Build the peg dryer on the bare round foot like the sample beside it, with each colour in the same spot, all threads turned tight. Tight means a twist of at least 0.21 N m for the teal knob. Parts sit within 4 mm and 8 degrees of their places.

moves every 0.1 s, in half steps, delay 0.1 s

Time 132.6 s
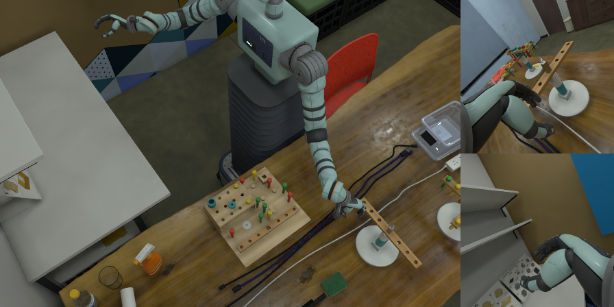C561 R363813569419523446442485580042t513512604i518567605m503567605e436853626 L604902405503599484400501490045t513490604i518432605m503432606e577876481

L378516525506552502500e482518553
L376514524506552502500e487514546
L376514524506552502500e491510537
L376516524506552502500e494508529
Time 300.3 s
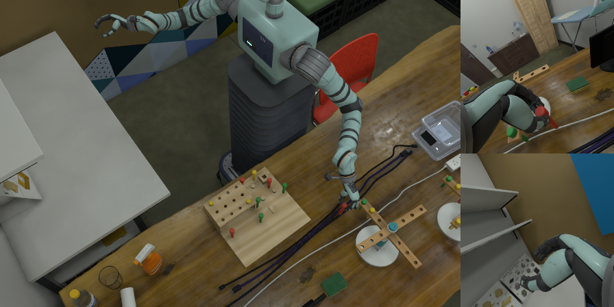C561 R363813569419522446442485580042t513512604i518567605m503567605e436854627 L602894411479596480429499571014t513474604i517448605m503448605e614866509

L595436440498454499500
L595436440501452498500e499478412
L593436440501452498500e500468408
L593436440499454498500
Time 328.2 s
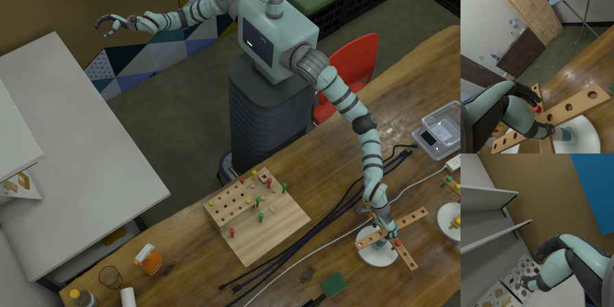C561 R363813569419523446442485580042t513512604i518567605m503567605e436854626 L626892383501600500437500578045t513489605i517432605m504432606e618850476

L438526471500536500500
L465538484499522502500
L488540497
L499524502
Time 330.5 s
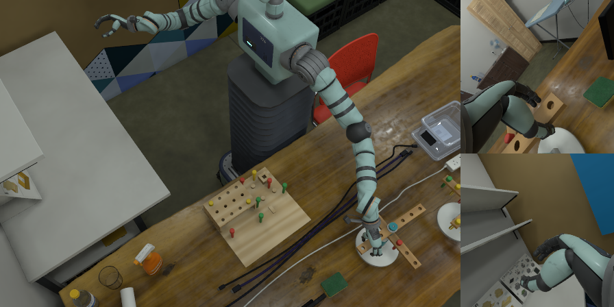C561 R363813569419523446442485580042t513512604i518567605m503567605e436854626 L618902373500600500456500590045t513490605i517432605m504432606e611850468

L476434512500502500500t500495500i500505500
L450446515500506500500t500499500i500501500m500501500
L417480520500508500500t500493499i500504499m500503499
L391514524500512500500t500499500i500502500m500501500
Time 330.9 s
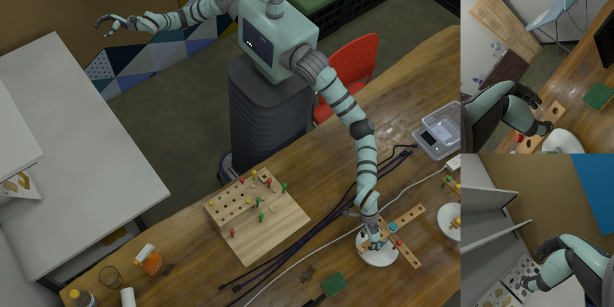C561 R363813569419523446442485580042t513512604i518567605m503567605e436854626 L612890375500600500458500591035t513485605i517437605m504438606e614848470

L378530527500514500500t500496500i500503500m500502500
L377532529502514501500t500490498i500507499m500504499
L379532529502514501500t499500500i500499500m499500500
L379532529499514502500t500502500m500499500
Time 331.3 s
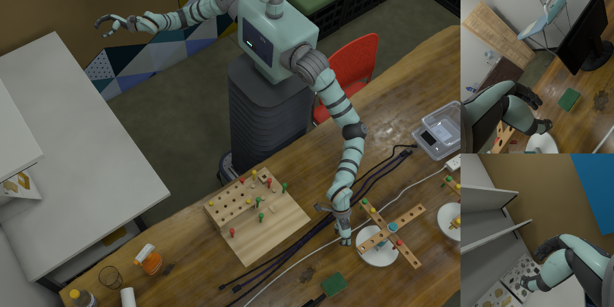C561 R363813569419523446442485580042t513512604i518567605m503567605e436854626 L587895381500600500467500594027t513480604i517441605m504440605e608856471

L380532527499514502500
L380530527499514502500m500499500
L380530527501514502500e444526492
L379530529502514501500e442522491
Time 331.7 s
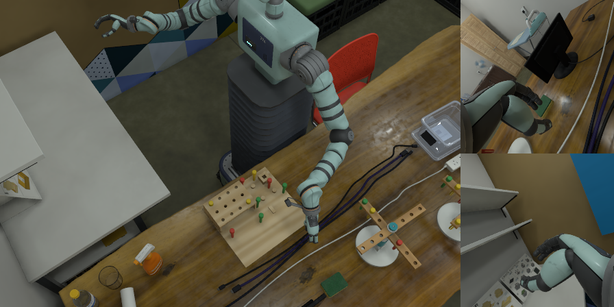C561 R363813569419523446442485580042t513512604i518567605m503567605e436854626 L560903387500600500477500597030t513482604i517439605m504439605e597864471

L379532529500512500500
L381532528499512502500
L381530528499514502500
L381530528499514502500
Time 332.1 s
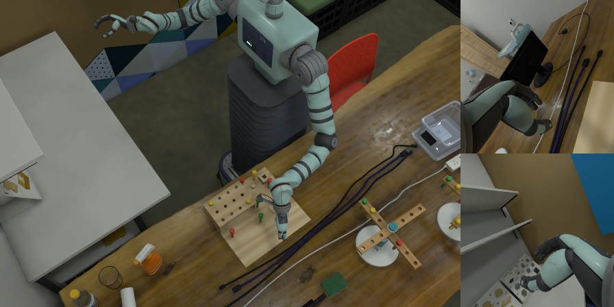C561 R363813569419523446442485580042t513512604i518567605m503567605e436853626 L533911393500600500486500599030t513482604i517439605m503439605e582869470

L381532528499514502500
L381532530500514500500
L383530528500514500500e420496489
L393528525499512502500e426490489
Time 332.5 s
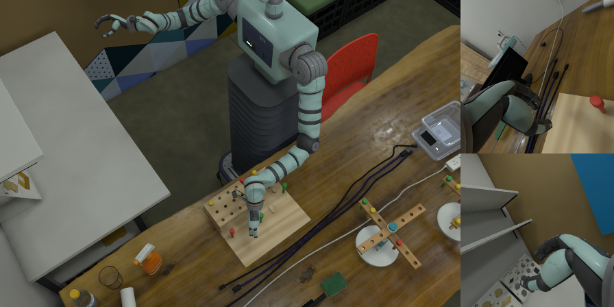C561 R363813569419523446442485580042t513512604i518567605m503567605e436854627 L503919400501600500498500600030t513482604i517439605m503439605e560871469

L426528518501508502500
L459524511501506502500
L484514506
hold
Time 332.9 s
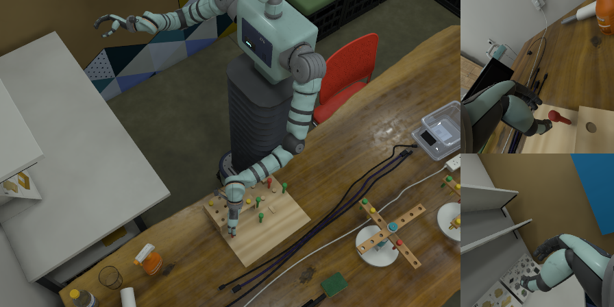C561 R362813569419523446442485580042t513512604i518567605m503567605e436854627 L489925403500600500504500600030t513482604i517439605m503439605e552870468

hold
hold
hold
hold
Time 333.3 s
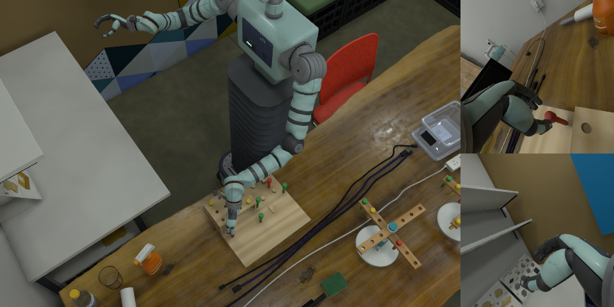C561 R363813569419523446442485580042t513512604i518567605m503567605e436854627 L488926404500600500504500600030t513482604i517439605m503439605e551870468

L504498499
hold
L504498499
hold
L502498501
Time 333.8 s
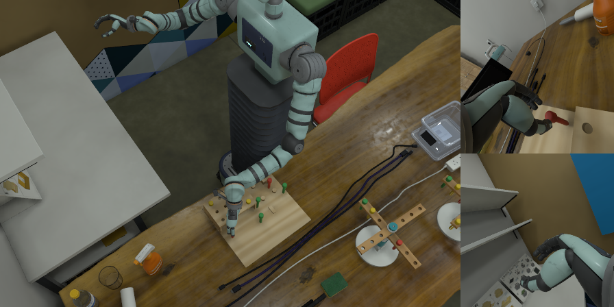C561 R363813569419523446442485580042t513512604i518567605m503567605e436854627 L489926403500600500504500600030t513482604i517439605m503439605e552870468

hold
L500508500
L503524497
L503534497
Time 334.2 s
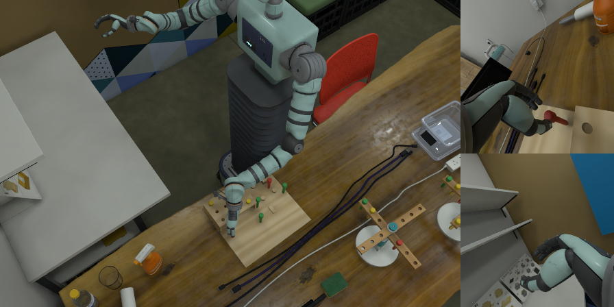C561 R363813569419523446442485580042t513512604i518567605m503567605e436854627 L489928403500600500504500600030t513482604i517439605m503439605e551869468

L502534499
L502524501
hold
hold
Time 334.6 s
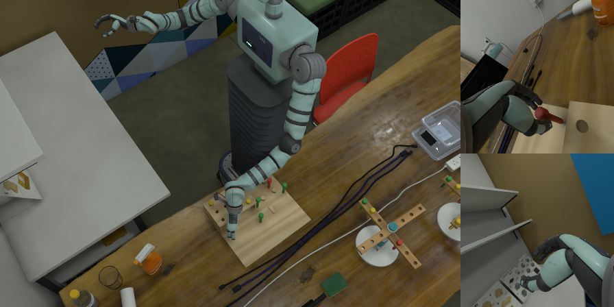C561 R363813569419523446442485580042t513512604i518567605m503567605e436854627 L489935403500600501504499600030t513482604i517439605m503439605e549869468

L502496501
hold
Lt500495500i500505500m500505500
Lt500490500i500510500m500511500
Lt500498500i500503500m500501500
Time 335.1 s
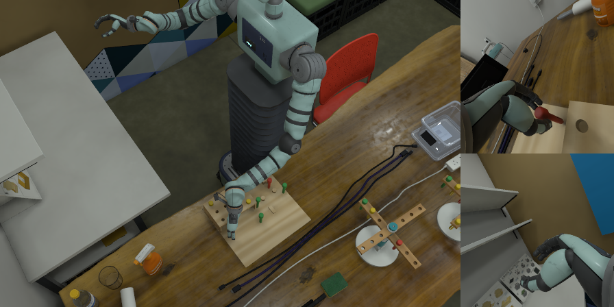C561 R363813569419523446442485580042t513512604i518567605m503567605e436854627 L489934403500600500504500600026t513480604i517441605m503441605e549869468

Lt500495499i500502499m500501499
Lt500498500i500503500m500504500
Lm500505500
Lt500498501i500503501
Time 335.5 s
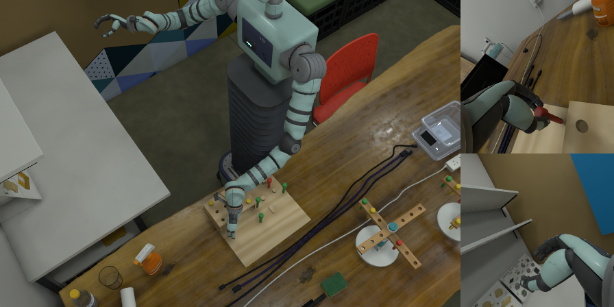C561 R363813569419523446442485580042t513512604i518567605m503567605e436854627 L489934403500600500504500600016t513475604i517446605m503447605e549869468

Lt500499500i500499500m500501500
Lt500495498i500501499m500501499
Lt501491497i500504498m500502499
Lt501489497i500506498m500503498
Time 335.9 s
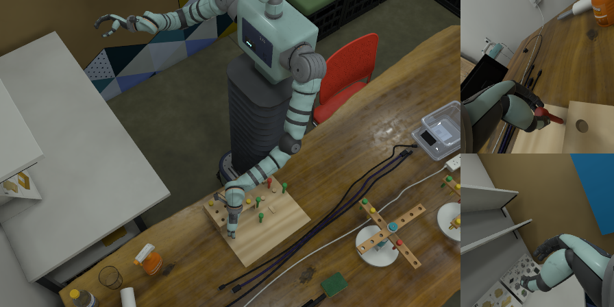C561 R363813569419523446442485580042t513512604i518567605m503567605e436854627 L489934403500600500504500600015t513475604i517447605m503447605e549869468

Lt500491497m500504498
L512488501500496500500t500493498i500505499
L529472500500492500500t500495499i500503499m501504499
L558462500500482500500
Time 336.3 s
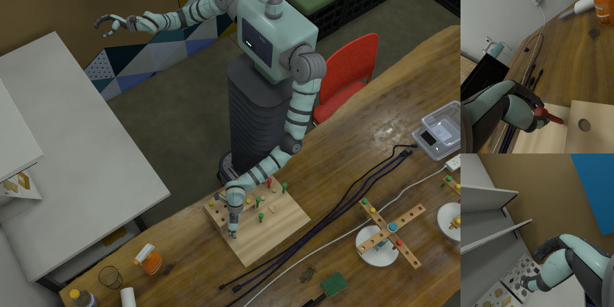C561 R362813569419523446442485580042t513512604i518567605m503567605e436854627 L491933403500600500502500600013t513473604i518448605m503447605e550869468

L595460503500470500500
L620460502500462500500t500492498i499504499
L629460502500460500500t500491497e568518530
L630460503501460498500e562512531
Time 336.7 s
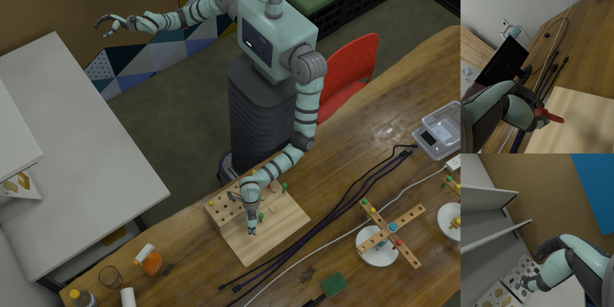C561 R363813569419523446442485580042t513512604i518567605m503567605e436854627 L512924402499600500479499598014t513474604i518448605m504447605e563874473

L629462502501460498500e551510532
L629462502501458498500m500505498e545510532
L629462502501458498500e537508530
L629460502501460498500e532506526
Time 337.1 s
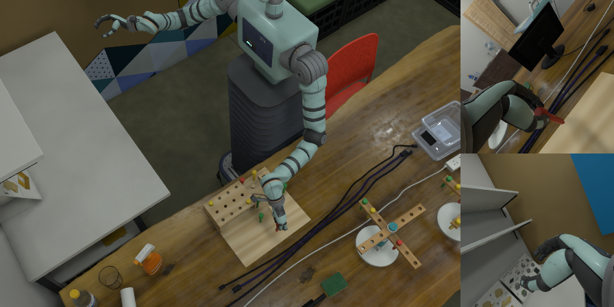C561 R363813569419523446442485580042t513512604i518567605m503567605e436854627 L540916402499600500451499587013t513473604i517448605m503447605e575876480

L629460502501460498500e529502521
L630460503501458498500e525500516
L629460502501458498500e522498511
L628462504501458498500e520496504
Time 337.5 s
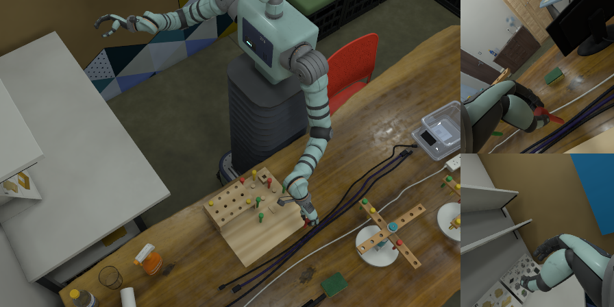C561 R363813569419523446442485580042t513512604i518567605m503567605e436854626 L567908402499600500427499569013t513473604i517448605m503447605e582877485

L628460504501460498500e520494497
L629460502501460498500e520490489
L629460502501458498500e520486483
L629460502501458498500e521482477
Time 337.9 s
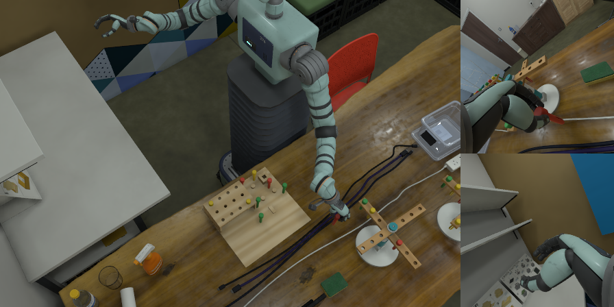C561 R363813569419523446442485580042t513512604i518567605m503567605e436854626 L595899402499600500410499544013t513473604i517448605m503447605e587875484

L629460502501460498500e527476470
L628460504501460498500e530472467
L624462503501460498500e533466464
L603472503501466498500
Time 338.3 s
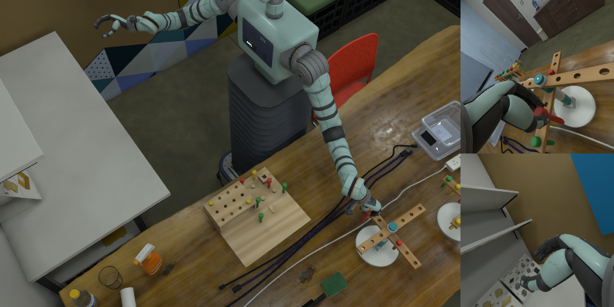C561 R363813569419523446442485580042t513512604i518567605m503567605e436854626 L623891402499600501401499515013t513473604i517448605m503447605e593870478

L568488503499478498500
L537498502498488499500
Lt500493498i500504499m500504498
Lt500495499i500503500
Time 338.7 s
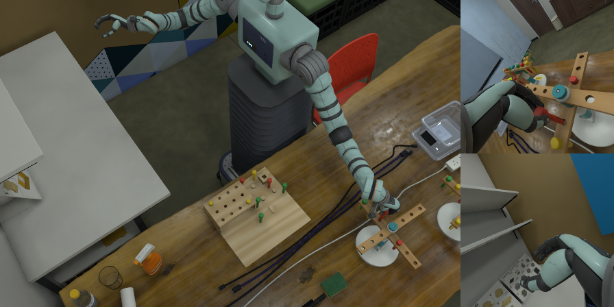C561 R363813569419523446442485580042t513512604i518567605m503567605e436854626 L636889402499600500400499500013t513473604i517448605m503447605e598865473

L499498502501500498500
Lm501503499
hold
hold
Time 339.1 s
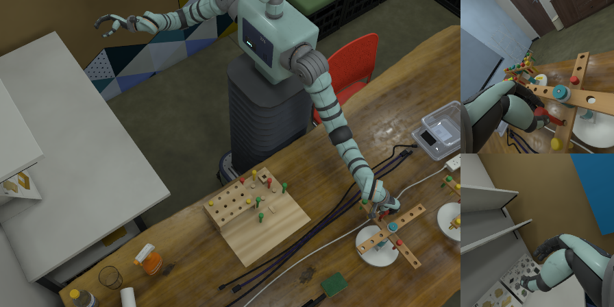C561 R363813569419523446442485580042t513512604i518567605m503567605e436854626 L636889402500600500400500500014t513474604i518448605m503447605e598865473

hold
L499496504
hold
hold
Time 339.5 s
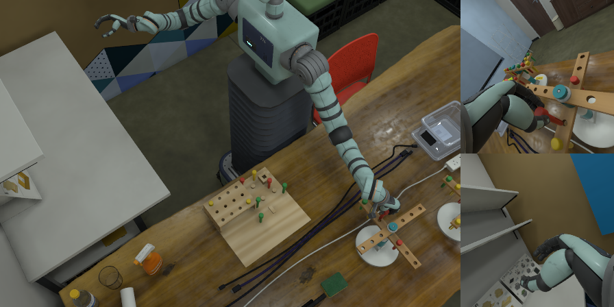C561 R363813569419523446442485580042t513512604i518567605m503567605e436854626 L636889402500600500400500500014t513474604i518448605m504447605e598865473

hold
L496500499496500499500
L494504498492500498500
L496510501
L499516502
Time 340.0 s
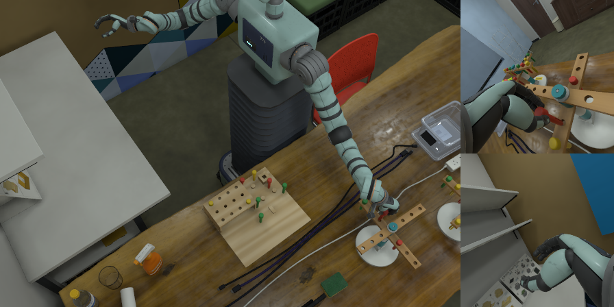C561 R363813569419523446442485580042t513512604i518567605m503567605e436854626 L635890402501600498400501500014t513474604i518448605m504447605e598866474

L501530502
L501542502
L501554502e511502514
L499558502e511500514
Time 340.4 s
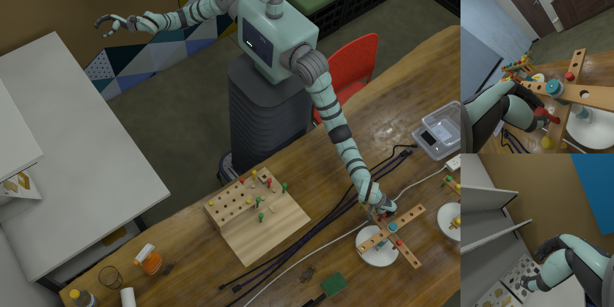C561 R363813569419523446442485580042t513512604i518567605m503567605e436854626 L635897402501600497400501500014t513474604i518448605m504447605e598867476

L499546502
L501528502t501492498i500503499m500504499
L501510502t500493498m500503499
L499500502t500494498i500502499
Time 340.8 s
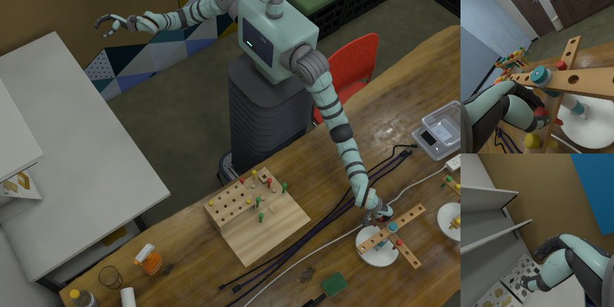C561 R363813569419523446442485580042t513512604i518567605m503567605e436854626 L635908402501600497400501500014t513474604i518448605m504447605e600867478

hold
L499496502
hold
hold
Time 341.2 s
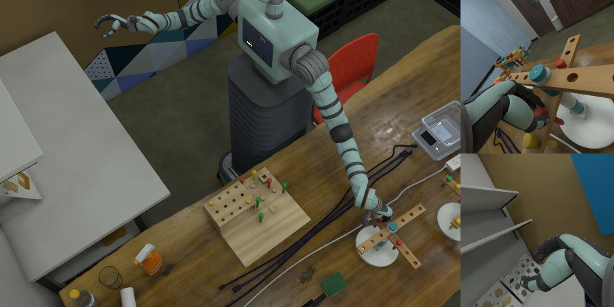C561 R363813569419523446442485580042t513512604i518567605m503567605e436854626 L635908402501600497400501500014t513474604i518448605m503447605e600867478

Lt500497499i500501499m500502499
Lt500500501i500501500m500501500
Lt500501500i500499500m500499500
Lt500501500i500498500m500498500
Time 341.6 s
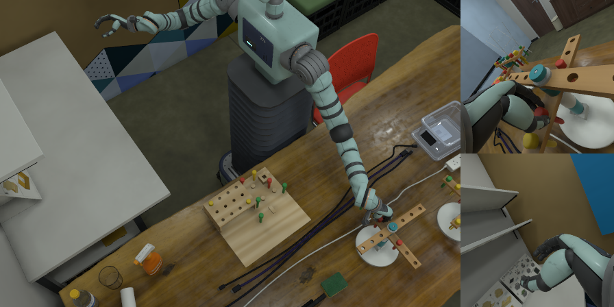C561 R363813569419523446442485580042t513512604i518567605m503567605e436854626 L635908402501600497400501500015t513475604i518447605m503447605e600867478

Lt500502499i500497500m500497500
Lt500503500i500497500m500497500
Lt500506500i500494500m500494500
hold
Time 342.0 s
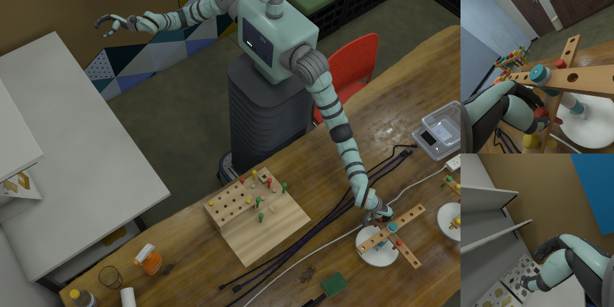C561 R363813569419523446442485580042t513512604i518567605m503567605e436854626 L635908402501600497400501500021t513477604i518444605m503443606e600867478

Li500496500
Lt500502500
L499482502
L499456502
